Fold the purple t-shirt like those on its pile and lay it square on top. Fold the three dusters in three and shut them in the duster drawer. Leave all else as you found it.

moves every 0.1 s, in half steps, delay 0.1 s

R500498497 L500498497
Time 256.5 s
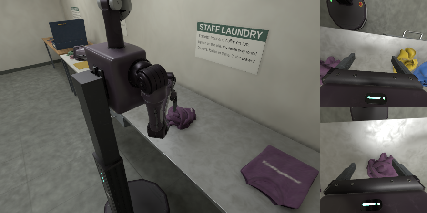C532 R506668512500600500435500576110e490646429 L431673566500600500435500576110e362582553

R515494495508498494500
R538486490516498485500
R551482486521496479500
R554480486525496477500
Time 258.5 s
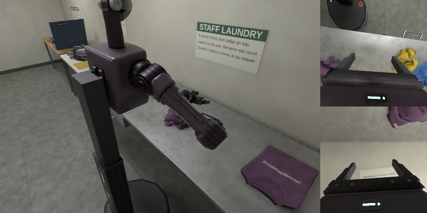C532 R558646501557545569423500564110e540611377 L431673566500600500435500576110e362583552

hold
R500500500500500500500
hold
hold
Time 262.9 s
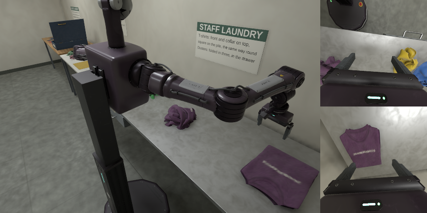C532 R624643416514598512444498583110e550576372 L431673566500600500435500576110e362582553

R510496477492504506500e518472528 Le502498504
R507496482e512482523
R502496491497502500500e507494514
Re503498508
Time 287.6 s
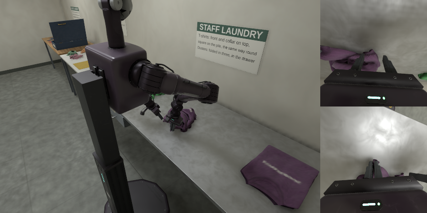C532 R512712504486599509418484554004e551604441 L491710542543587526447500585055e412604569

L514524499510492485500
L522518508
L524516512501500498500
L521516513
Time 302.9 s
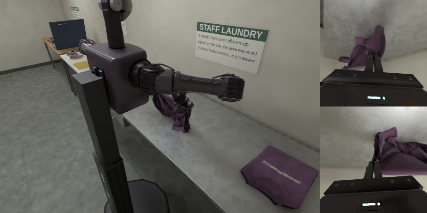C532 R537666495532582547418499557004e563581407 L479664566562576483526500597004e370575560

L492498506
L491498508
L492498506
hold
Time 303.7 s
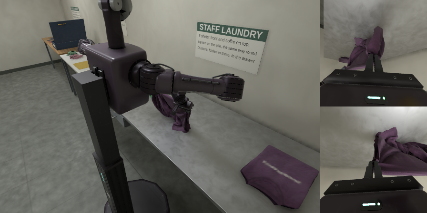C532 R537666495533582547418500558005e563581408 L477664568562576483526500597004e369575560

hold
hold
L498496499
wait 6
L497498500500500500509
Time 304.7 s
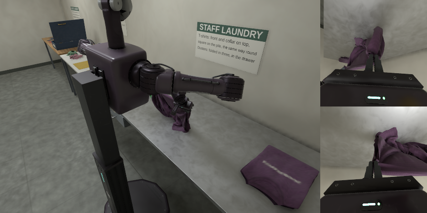C532 R537666495533582547418500558004e563581408 L477664568562576483526500596004e369575560

L495498503
L492498506
L491498508
L491498508
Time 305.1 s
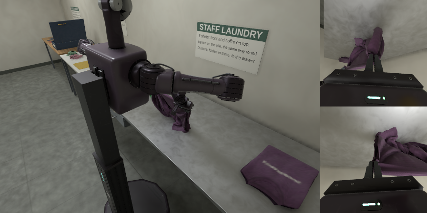C532 R537666495533582547418500557004e563581408 L476664569562576482526501596005e369575560

L490496505502500501509
L493498505
L493498505
L493498505
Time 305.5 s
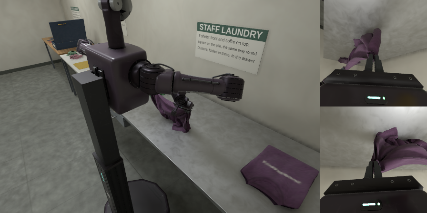C532 R537666495533582546418500558004e563581408 L474663572562577483526500597005e368574559

L490498505
L490498505
L492498506
R500498497 L492498506
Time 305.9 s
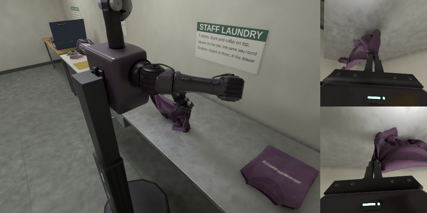C532 R537666495533582546418500558004e563581408 L473663573562577483526500597005e368574558

L493498505
L493496505
L493496505
L492498506
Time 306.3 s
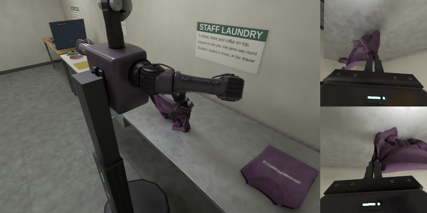C532 R537666495533582546418500558004e563581408 L471663575562577483526500597006e367574558

L492498506
L492498506
L490498505
L490498505500498500500
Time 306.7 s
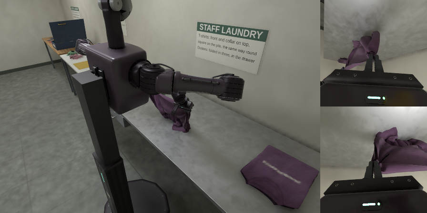C532 R537666495533582546418500558004e563581408 L469663577562577483526500597006e367574558

L492498506
L492498506
L492498506
L493498505
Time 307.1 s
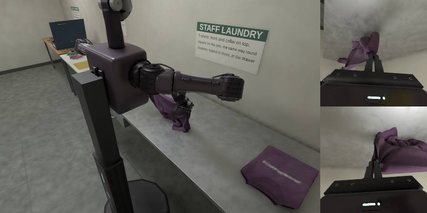C532 R537666495533582546418500558004e563581408 L468663579562577483525500597006e366573557

hold
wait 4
L501496496
hold
hold
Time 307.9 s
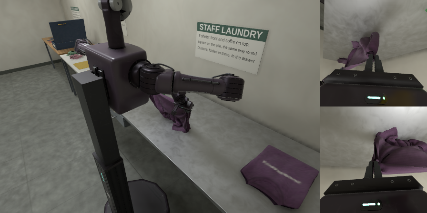C532 R537666495533582546418500558004e563581408 L467663580562577483525500597006e366573557

hold
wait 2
R512474508507500495500 L511474499500498497490
R524448518512500492500 L524448500499494492500
R530438520515500492500e501476474 L530438499499494489500
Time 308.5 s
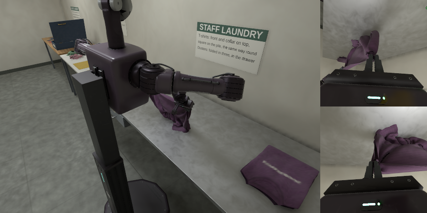C532 R538662497535580549418500558004e563581407 L469660580564575484524500597006e366573557

R534438519516498490500e496474468 L533438499498494487500e495504496
R543434511518498489500e493474449 L542434497497492485500
R554428499519500487500e485476429 L556428493500490482500
R559422493519502487500 L562428490501488480500
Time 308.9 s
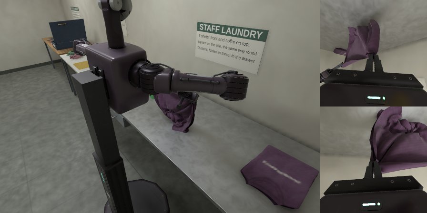C532 R547648500540571558418500557004e562575399 L478646580572568487518500598004e364573555

R559422493519502487500 L562426490500488479500
R558422494519500487500 L560426491499490480500
R559422496519500487500 L561426494499490480500
R559422496518500489500 L561426494500488479500
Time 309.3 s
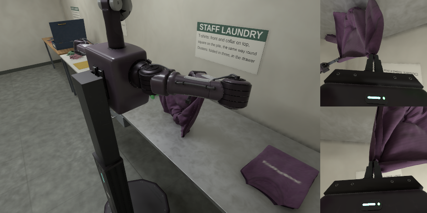C532 R560632499546558567418500557004e556572382 L492630578582557493510498599004e365573556

R558422494518500489500 L559426493500488479500
R558424491519500487500 L559426493500490479500
R558422491519500487500 L560424491501490480500
R559422493519500487500 L558426491500488482500
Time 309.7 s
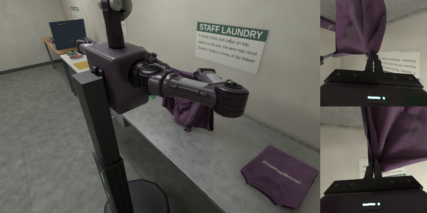C532 R575613498551543574418500557004e548572368 L507612577591542500501498600004e370573560

R558422494519500487500 L556426493499488480500
R556422493519500487500 L558426494500488479500
R552422489518502489500 L555424492500490479500
R536416476516502490500 L536418476500494482500
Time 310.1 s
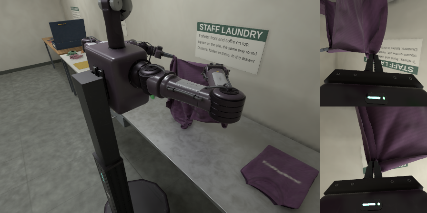C532 R586598496554529579418500557004e544572365 L518598576595530507493499600004e375573564

R517412465513500490500 L517412462502496486500
R507410456512500492500 L507410456503498487500
R506410453512500492500 L505410454502500486500
R509410455512500492500 L509412455502500486500e518482507
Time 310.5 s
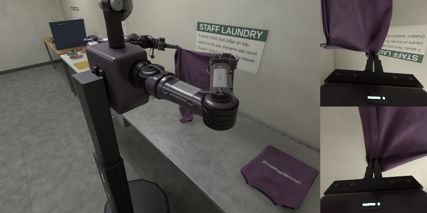C532 R591579489556518581418500557004e538573358 L523579568598519509491499600004e379571566

R511412459511500494500e476514485 L512414458500500487500
R512412458511500494500 L511412459500500487500
R511412457511500494500 L510412458502500486500
R508412457511500494500 L508410457502500486500
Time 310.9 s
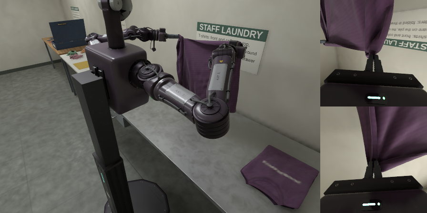C532 R593560479557508582418500557004e531575353 L526560559599509509491500600004e383568568

R507410456512502492500 L507412456502500486500e531468510
R507410456512502492500 L507412456502500486500e536464510
R508410457512500492500 L508410457502498486500
R511410457512500492500 L510412458500498487500
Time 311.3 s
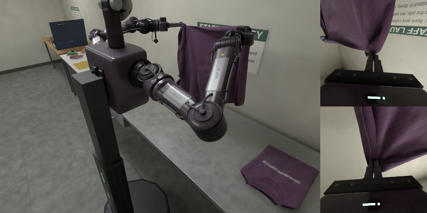C532 R595541470557498582418499557004e528577351 L528541549600498509491500600004e389562570

R508418460509500492500 L508418460502500489500
R502448476507500495500 L502448476501500493500
L497480492
R494496500
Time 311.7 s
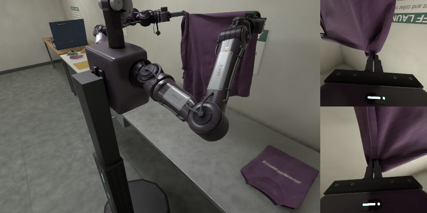C532 R597527463557491582418499557004e529577351 L530527542599492509491500600004e397556572

hold
hold
hold
L496500499
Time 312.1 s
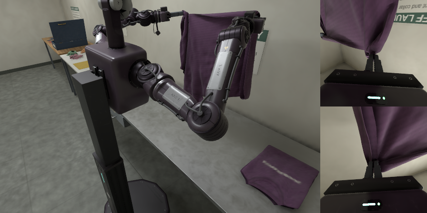C532 R597527463557491582418499557004e528577351 L530527542599492509491500600004e397556572

R497498500 L493500502
hold
hold
hold
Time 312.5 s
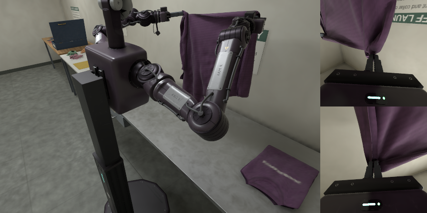C532 R597527463557491582418499557004e529577351 L529527542599492509491500600004e397556572

hold
hold
hold
hold
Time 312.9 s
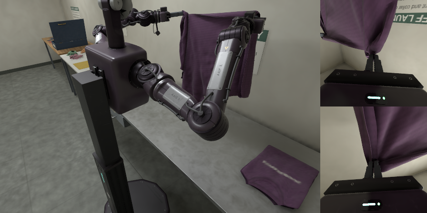C532 R597527463557491582418499557004e529577351 L529527543599492509491500600004e397556572

hold
hold
hold
hold
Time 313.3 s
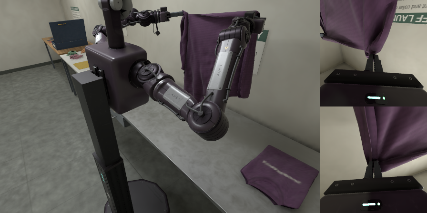C532 R597527463557491582418499557004e529577351 L529527543599492509491500600004e397556572

hold
hold
hold
hold
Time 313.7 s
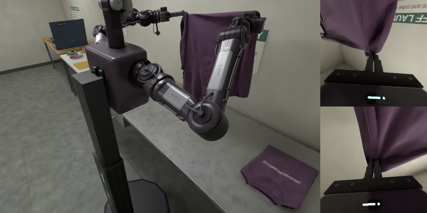C532 R597527463557491582418499557004e529577351 L529527543599492509491500600004e397556572

hold
hold
hold
hold
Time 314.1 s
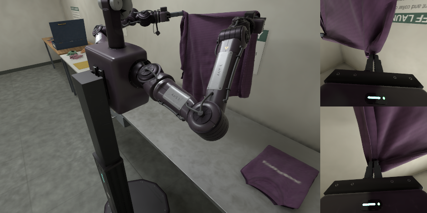C532 R597527463557491582418499557004e529577351 L529527543599492509491500600004e397556572

hold
hold
hold
hold
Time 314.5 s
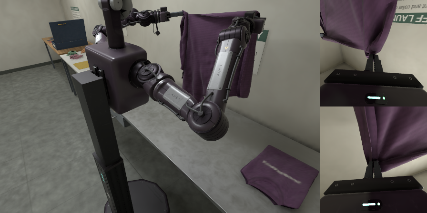C532 R597527463557491582418499557004e529577351 L529527543599492509491500600004e397556572

hold
hold
hold
hold
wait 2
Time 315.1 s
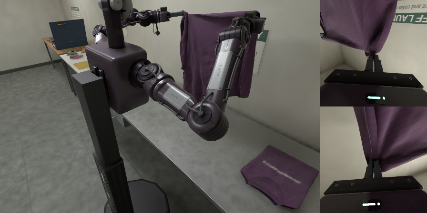C532 R597527463557491582418499557004e529577351 L529527543599492509491500600004e397556572

hold
hold
hold
hold
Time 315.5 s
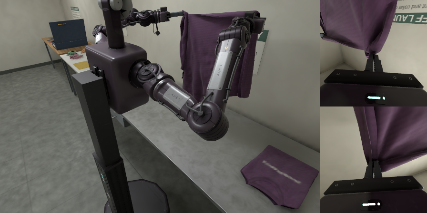C532 R597527463557491582418499557004e529577351 L529527543599492509491500600004e397556572

hold
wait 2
B499500500
B494500500
B485500500
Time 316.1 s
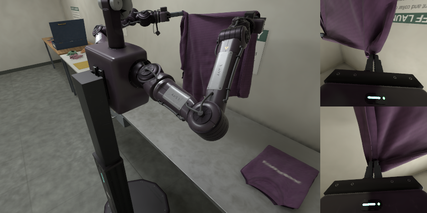C532 R597528463557491582418499557004e529577351 L529528543599492509491500600004e396556571

B475500500
R485492490 B466500500
B458500500
B451500500
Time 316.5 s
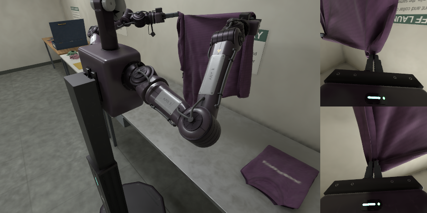C532 R586527454557491582418499557004e516577341 L518528533599492509491500600004e385556562

B445500501
B439500501
B436500500
B433500500
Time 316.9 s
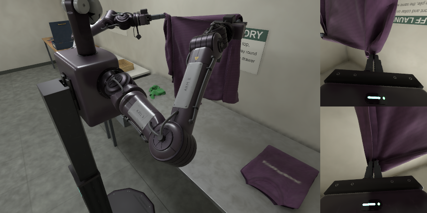C532 R569527440557491582418499557004e503577330 L501528519599492509491500600004e370556550

B432500500
B432500501
B434500501
B436500500
